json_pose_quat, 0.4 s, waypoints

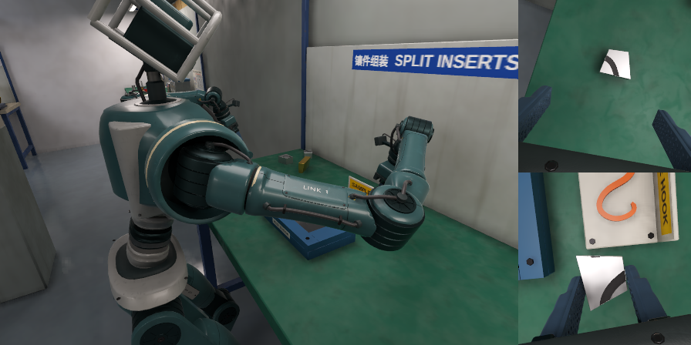R 548 -192 117, 1 29 -96, 99 11 5, 44. L 366 433 152, 35 3 -94, 9 -100 0, 109. Base. Camera -63 -682 514, 40 83 -39, 89 -45 -5
{"right": {"position": [0.548, -0.192, 0.117], "rotation": [0.094, -0.656, -0.740, -0.114], "gripper": 0.044}, "left": {"position": [0.366, 0.433, 0.152], "rotation": [0.009, -0.983, -0.046, -0.177], "gripper": 0.109}, "base": [0.000, 0.000, 0.000]}

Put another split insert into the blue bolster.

{"right": {"position": [0.427, -0.111, 0.142], "rotation": [0.058, -0.701, -0.699, -0.126], "gripper": 0.034}, "left": {"position": [0.365, 0.433, 0.152]}}
